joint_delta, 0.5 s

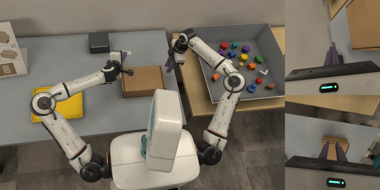R joints 124 29 -123 70 -49 82 122, 552 -185 138, 0 17 -98, -100 1 0, 27. L joints 125 33 -117 108 -120 40 -5, 620 49 195, 77 -36 -52, -56 1 -83, 0. Torso joints 200. Base. Camera -154 149 1250, 44 -14 -89, -15 -99 8

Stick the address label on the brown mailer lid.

R500498500501500499503500 L509376554603494628698499 B500500500
